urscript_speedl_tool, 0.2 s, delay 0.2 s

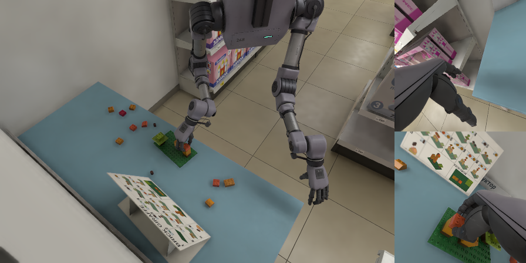R -97 1038 714, -1 100 -3, -71 -3 -70, 26, tips 15 26 124, 22 67 125, 5 67 125, -12 43 56, -28 40 50. L 440 1018 459, 0 100 0, -14 0 99, 96, tips 15 12 123, 26 -105 124, 5 -106 125, -16 -106 122, -40 -102 103. Base. Camera 1121, -3 79 61, 100 4 0

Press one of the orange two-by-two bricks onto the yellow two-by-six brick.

speedl(in_tool([-0.002, 0.000, 0.012, 0.00, 0.00, 0.00]), a=5) # right
rq_move(227) # right
set_thumb([-0.004, -0.012, 0.005]) # right
set_index([0.000, 0.013, 0.004]) # right
set_middle([0.000, 0.008, 0.006]) # right
set_ring([0.000, 0.000, 0.000]) # right
set_little([0.000, 0.000, 0.000]) # right
speedl(in_tool([0.000, 0.000, 0.000, 0.00, 0.00, 0.00]), a=5) # left
rq_move(0) # left
set_thumb([0.000, 0.000, 0.000]) # left
set_index([0.000, 0.000, 0.000]) # left
set_middle([0.000, 0.000, 0.000]) # left
set_ring([0.000, 0.000, 0.000]) # left
set_little([0.000, 0.000, 0.000]) # left
set_base([0.000, 0.000, 0.00])
